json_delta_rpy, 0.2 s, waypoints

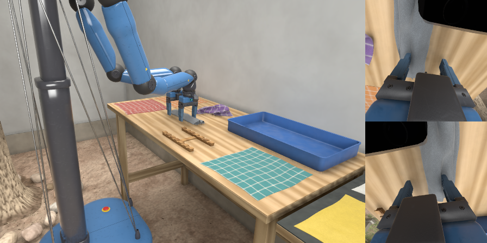R 510 -59 27, -1 4 -100, 100 1 -1, 74. L 510 65 28, 0 -3 -100, -100 0 0, 74. Base. Camera -263 -1201 478, 52 79 -32, 84 -54 1

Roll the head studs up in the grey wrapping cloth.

{"right": {"position": {"x": -10.2, "y": -0.5, "z": -0.4}, "rotation": {"roll": 0.0, "pitch": 0.4, "yaw": 0.0}}, "left": {"position": {"x": -10.8, "y": 0.0, "z": -1.0}, "rotation": {"roll": 0.0, "pitch": 0.2, "yaw": -0.1}}, "base": {"forward": 0.0, "left": 0.1, "turn_left": 0.0}}
